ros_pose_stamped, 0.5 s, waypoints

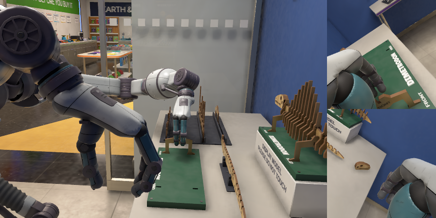R 652 -519 249, 0 -1 -100, 100 0 0, 50, tips 22 23 153, 30 93 155, 6 94 154. L 749 81 81, -2 -7 -100, -1 100 -7, 37, tips 22 -29 153, 30 -86 154, 6 -86 154. Base. Camera 754 -917 489, -6 96 -28, 100 7 1
right_pose: {position: {x: 0.6517, y: -0.5188, z: 0.2487}, orientation: {x: 0.706, y: 0.708, z: -0.003, w: 0.003}}
right_gripper: {position: 0.0502}
right_thumb: {thumb_x: 0.0215, thumb_y: 0.0229, thumb_z: 0.1529}
right_index: {index_x: 0.0297, index_y: 0.0934, index_z: 0.1547}
right_middle: {middle_x: 0.0060, middle_y: 0.0936, middle_z: 0.1540}
left_pose: {position: {x: 0.7492, y: 0.0809, z: 0.0812}, orientation: {x: 0.006, y: -0.999, z: 0.035, w: 0.009}}
left_gripper: {position: 0.0367}
left_thumb: {thumb_x: 0.0219, thumb_y: -0.0290, thumb_z: 0.1530}
left_index: {index_x: 0.0296, index_y: -0.0858, index_z: 0.1541}
left_middle: {middle_x: 0.0059, middle_y: -0.0864, middle_z: 0.1543}
base: {forward: 0.0000, left: 0.0000, turn_left: 0.000}

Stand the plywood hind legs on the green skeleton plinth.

right_gripper: {position: 0.0503}
right_thumb: {thumb_x: 0.0217, thumb_y: 0.0227, thumb_z: 0.1529}
right_index: {index_x: 0.0296, index_y: 0.0935, index_z: 0.1547}
right_middle: {middle_x: 0.0060, middle_y: 0.0937, middle_z: 0.1540}
left_pose: {position: {x: 0.7551, y: 0.0928, z: 0.1474}, orientation: {x: 0.027, y: -0.999, z: 0.035, w: 0.008}}
left_gripper: {position: 0.0359}
left_thumb: {thumb_x: 0.0219, thumb_y: -0.0294, thumb_z: 0.1530}
left_index: {index_x: 0.0300, index_y: -0.0857, index_z: 0.1549}
left_middle: {middle_x: 0.0059, middle_y: -0.0865, middle_z: 0.1542}
base: {forward: 0.0002, left: -0.0001, turn_left: 0.000}
